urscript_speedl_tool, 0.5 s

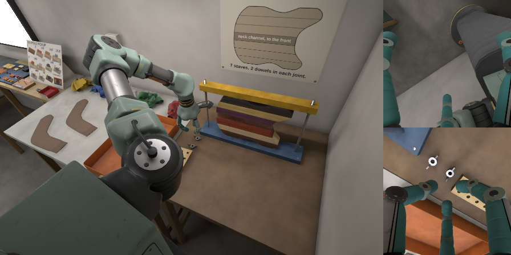R -70 656 662, 3 100 6, -40 7 -92, 31, tips 0 -24 146, 20 12 147, -20 12 146. L -573 255 76, 0 100 0, 60 0 80, 142, tips 0 82 147, 71 -41 147, -71 -41 147. Base. Camera 787, -8 70 71, 99 11 0

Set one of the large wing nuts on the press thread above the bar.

speedl(in_tool([-0.015, 0.018, 0.106, 0.03, 0.01, -0.02]), a=5) # right
rq_move(198) # right
set_thumb([0.000, 0.000, 0.000]) # right
set_index([0.000, 0.000, 0.000]) # right
set_middle([0.000, 0.000, 0.000]) # right
speedl(in_tool([0.001, -0.001, 0.000, 0.00, 0.00, 0.00]), a=5) # left
rq_move(0) # left
set_thumb([0.000, 0.000, 0.000]) # left
set_index([0.000, 0.000, 0.000]) # left
set_middle([0.000, 0.000, 0.000]) # left
set_base([0.000, 0.000, 0.000])
